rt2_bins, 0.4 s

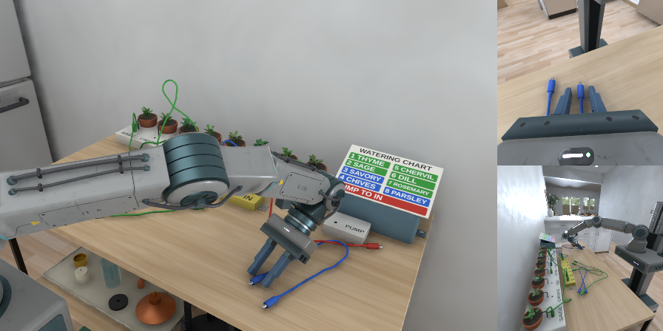R 460 -330 15, -73 26 -64, 33 94 0, 32. Base. Camera -76 -588 625, 75 42 -51, 51 -86 4

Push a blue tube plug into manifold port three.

0 128 128 128 128 128 128 255 128 128 128
